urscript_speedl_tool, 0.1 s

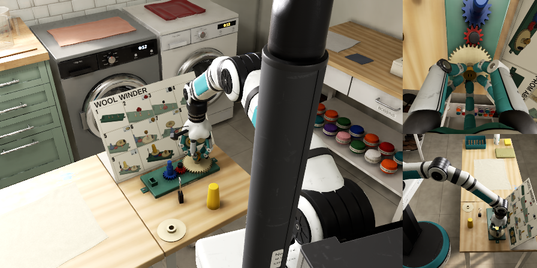R -17 886 1093, 0 100 0, 25 0 97, 31, tips 0 -24 146, 23 -7 146, 14 19 147, -14 19 147, -22 -7 146. Base. Camera 960, 0 59 81, 100 0 0

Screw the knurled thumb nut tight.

speedl(in_tool([0.004, -0.001, 0.000, 0.00, 0.00, -1.93]), a=5)
rq_move(204)
set_thumb([0.000, 0.000, 0.000])
set_index([0.000, 0.000, 0.000])
set_middle([0.000, 0.000, 0.000])
set_ring([0.000, 0.000, 0.000])
set_little([0.000, 0.000, 0.000])
set_base([0.000, 0.000, 0.00])
